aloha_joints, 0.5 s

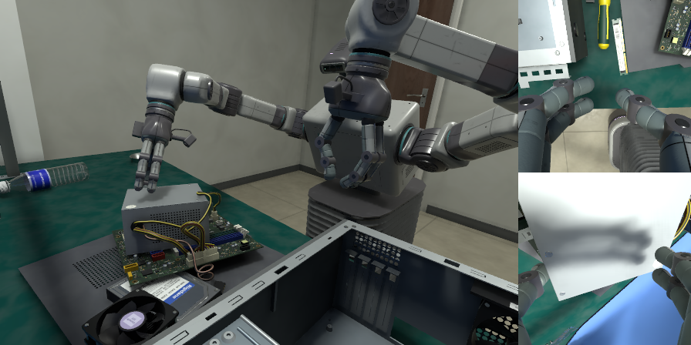R joints 136 17 -95 66 100 -66 -17, 900 -38 129, 39 33 -86, 30 84 46, 100, tips 0 -61 145, 12 56 147, -12 56 147. L joints 158 48 -102 93 112 -99 132, 718 293 216, 14 -3 -99, -6 -100 2, 21, tips 0 19 146, 12 -18 147, -12 -18 146. Torso joints 20. Camera 1113 529 355, -65 -70 -31, -74 67 5
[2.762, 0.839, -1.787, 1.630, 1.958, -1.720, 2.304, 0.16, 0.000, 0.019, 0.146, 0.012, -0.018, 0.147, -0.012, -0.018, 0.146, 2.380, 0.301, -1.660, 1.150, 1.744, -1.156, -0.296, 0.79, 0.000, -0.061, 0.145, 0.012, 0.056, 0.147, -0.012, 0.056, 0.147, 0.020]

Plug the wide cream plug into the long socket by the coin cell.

[2.761, 0.839, -1.787, 1.629, 1.958, -1.720, 2.303, 0.16, 0.000, 0.019, 0.146, 0.012, -0.018, 0.146, -0.012, -0.019, 0.147, 2.369, 0.252, -1.649, 1.087, 1.744, -1.156, -0.310, 0.64, 0.000, -0.049, 0.147, 0.012, 0.056, 0.147, -0.012, 0.056, 0.147, 0.020]
